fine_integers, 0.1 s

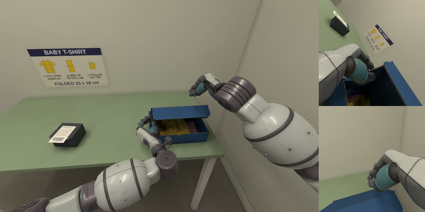R 785 -215 1063, 56 40 -73, 79 -52 32, 0, tips 21 49 153, 30 64 155, 6 63 154. L 781 -14 911, 96 -28 0, -28 -96 0, 0, tips 21 -52 153, 30 -72 154, 6 -73 155. Base. Head -5 35. Camera 232 -8 1381, 82 -7 -57, -9 -100 0
78515,-21453,106341,-24458,-15096,-11363,0,2108,4947,15263,2966,6450,15464,567,6318,15417,78062,-1446,91127,20688,-2947,20671,28,2117,-5162,15292,2990,-7153,15403,607,-7306,15452,0,0,0,-880,6092

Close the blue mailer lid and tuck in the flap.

79952,-20463,105796,-24458,-16507,-9644,0,2167,5185,15193,3018,6129,15383,565,6327,15424,78080,-1458,91086,20683,-2968,20647,0,2064,-5849,15073,2925,-6746,15199,559,-7084,15301,20,-3,-1,-884,6093
